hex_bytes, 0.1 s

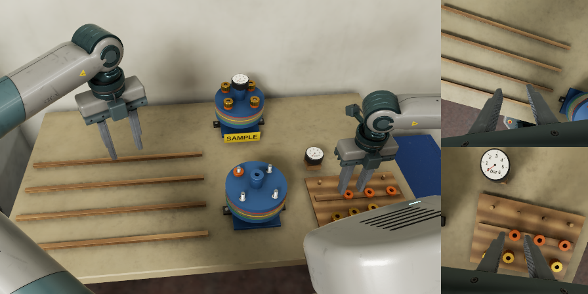R 331 786 598, 0 100 0, 99 0 16, 39. L -221 625 590, 0 100 0, 86 0 51, 50. Camera 1688, -1 73 69, 100 1 0

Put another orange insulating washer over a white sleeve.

800800800800800800B238037FC8028008008009B8
